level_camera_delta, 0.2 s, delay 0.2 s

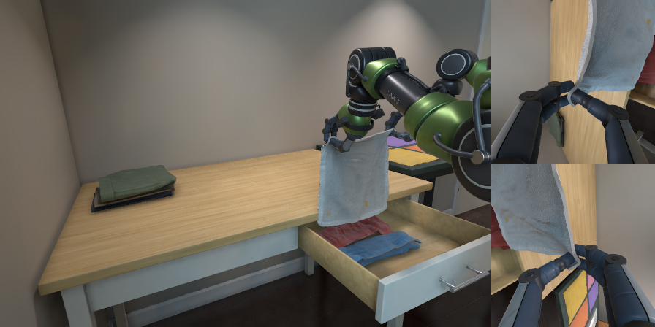R 446 147 846, -43 55 72, -21 -83 51, 0, tips 0 -5 142, 12 6 144, -12 7 145. L 233 146 754, -20 55 81, 21 83 -51, 0, tips 0 5 141, 12 -7 144, -12 -7 144. Base. Camera 1184, -1 26 97, 100 5 0

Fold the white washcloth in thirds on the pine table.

R485508536496500499500t500518489i500486493m500484492 L484507534496500499500t500483491i500514493m500514493 B500500500
